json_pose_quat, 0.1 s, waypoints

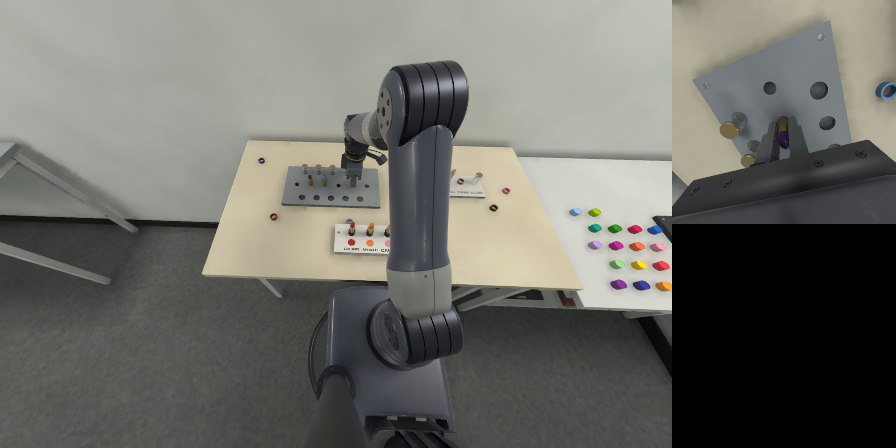R 549 114 38, 0 0 -100, -100 6 0, 14. Base. Camera 8 156 664, 50 2 -87, 4 -100 0
{"arm": {"position": [0.549, 0.114, 0.038], "rotation": [0.001, 0.684, -0.730, 0.000], "gripper": 0.014}, "base": [0.000, 0.000, 0.000]}

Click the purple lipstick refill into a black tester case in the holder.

{"arm": {"position": [0.544, 0.109, 0.074], "rotation": [0.000, 0.685, -0.728, 0.001], "gripper": 0.000}, "base": [0.000, -0.001, 0.001]}
